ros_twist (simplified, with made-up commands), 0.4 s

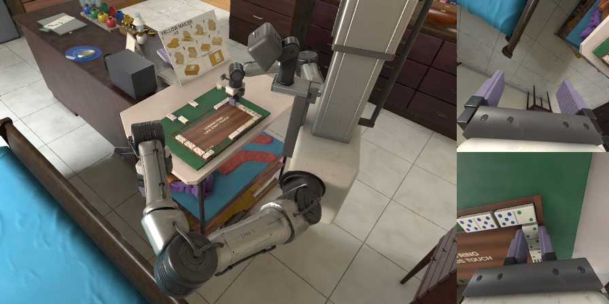R 442 -508 28, 0 0 -100, -39 -92 0, 23. L 438 281 303, 0 0 -100, 0 -100 0, 94. Base. Camera 90 761 1010, 20 -67 -72, -95 -31 3

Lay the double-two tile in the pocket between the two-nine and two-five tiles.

right_twist: {linear: {x: 0.000, y: 0.000, z: -0.001}, angular: {x: 0.00, y: 0.00, z: 0.00}}
right_gripper: {position: 0.034}
left_twist: {linear: {x: 0.000, y: 0.000, z: 0.000}, angular: {x: 0.00, y: 0.00, z: 0.00}}
left_gripper: {position: 0.094}
cmd_vel: {linear: {x: 0.000, y: 0.000}, angular: {z: 0.000}}
